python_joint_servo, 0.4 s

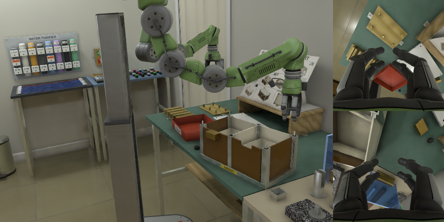R joints 8 17 38 59 120 148 57, 584 -268 204, 2 0 -100, 58 82 1, 43, tips 18 -29 146, 18 29 147, -18 29 146, -18 -29 147. L joints 37 -21 91 41 123 144 -126, 409 444 235, 0 0 -100, 84 -54 0, 18, tips 18 17 146, 18 -17 146, -18 -17 146, -18 17 147. Torso joints 826. Base. Camera 63 -1404 621, 3 95 -30, 100 -5 -6
right.servo_j([0.140, 0.290, 0.669, 1.035, 2.091, 2.585, 0.996])
right.gripper.move(0.043)
right.move_thumb(0.018, -0.029, 0.146)
right.move_index(0.018, 0.029, 0.147)
right.move_middle(-0.018, 0.029, 0.146)
right.move_ring(-0.018, -0.029, 0.147)
left.servo_j([0.646, -0.367, 1.585, 0.721, 2.145, 2.513, -2.207])
left.gripper.move(0.018)
left.move_thumb(0.018, 0.017, 0.146)
left.move_index(0.018, -0.017, 0.146)
left.move_middle(-0.018, -0.017, 0.146)
left.move_ring(-0.018, 0.017, 0.147)
torso.move(0.826)
base.move(0.000, 0.000, 0.000)

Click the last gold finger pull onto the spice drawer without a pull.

right.servo_j([0.102, 0.295, 0.615, 1.054, 2.144, 2.519, 1.006])
right.gripper.move(0.042)
right.move_index(0.018, 0.029, 0.146)
right.move_middle(-0.018, 0.029, 0.147)
left.servo_j([0.645, -0.363, 1.583, 0.719, 2.145, 2.513, -2.206])
left.move_index(0.018, -0.017, 0.147)
left.move_ring(-0.018, 0.016, 0.146)
